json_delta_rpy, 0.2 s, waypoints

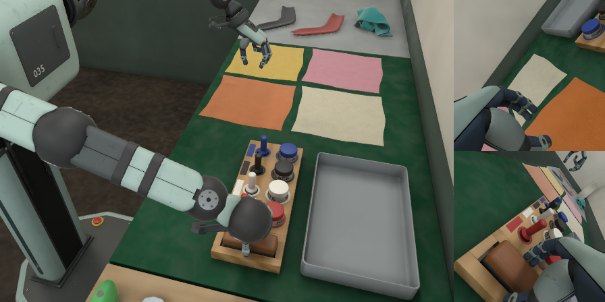R 629 -162 43, 0 -1 -100, 0 100 -1, 52, tips 12 7 105, 20 72 106, 5 71 105, -8 34 55. L 511 357 146, -1 0 -100, -100 -1 1, 34, tips 13 -16 105, 20 -63 105, 5 -62 105, -8 -34 55. Base. Camera 717 -619 681, -21 72 -66, 96 28 -1

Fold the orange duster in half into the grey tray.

{"right": {"position": {"x": -0.3, "y": -0.4, "z": 11.9}, "thumb": {"thumb_x": 0.1, "thumb_y": 0.6, "thumb_z": 0.0}, "index": {"index_x": 0.0, "index_y": 0.2, "index_z": 0.0}, "middle": {"middle_x": 0.0, "middle_y": -0.2, "middle_z": 0.1}, "ring": {"ring_x": 0.0, "ring_y": 0.0, "ring_z": 0.2}}, "left": {"position": {"x": -0.5, "y": 3.2, "z": -1.0}, "thumb": {"thumb_x": -0.7, "thumb_y": 0.6, "thumb_z": 0.0}, "index": {"index_x": 0.0, "index_y": 0.8, "index_z": -0.2}, "middle": {"middle_x": 0.0, "middle_y": -0.1, "middle_z": 0.0}, "ring": {"ring_x": 0.0, "ring_y": 0.0, "ring_z": 0.1}}, "base": {"forward": -0.2, "left": -0.1, "turn_left": 0.0}}
